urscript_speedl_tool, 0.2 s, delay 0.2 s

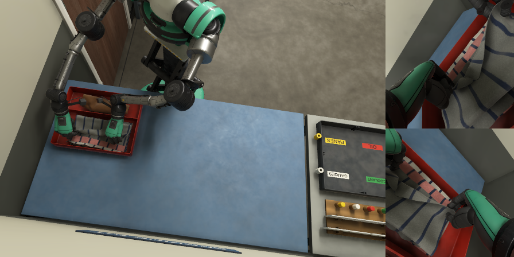R -487 1210 436, 0 99 10, 3 10 -99, 0, tips 14 45 121, 21 54 125, 4 56 124, -12 51 122, -28 53 109. L -295 1239 406, 8 97 -23, 37 18 91, 0, tips 21 -44 80, 17 -48 124, 6 -44 75, -10 -40 66, -22 -39 60. Base. Camera 2083, 6 93 36, 100 -7 0

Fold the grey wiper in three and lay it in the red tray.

speedl(in_tool([0.000, 0.000, 0.000, 0.00, 0.00, 0.00]), a=5) # right
rq_move(255) # right
set_thumb([0.000, 0.000, 0.000]) # right
set_index([0.000, 0.000, 0.000]) # right
set_middle([0.000, 0.000, 0.000]) # right
set_ring([0.000, 0.000, 0.000]) # right
set_little([0.000, 0.000, 0.000]) # right
speedl(in_tool([-0.001, 0.001, -0.002, 0.00, 0.00, 0.00]), a=5) # left
rq_move(255) # left
set_thumb([0.000, 0.000, 0.000]) # left
set_index([0.000, 0.006, -0.001]) # left
set_middle([0.000, 0.000, 0.000]) # left
set_ring([0.000, 0.000, 0.000]) # left
set_little([0.000, 0.000, 0.000]) # left
set_base([0.000, 0.000, 0.00])
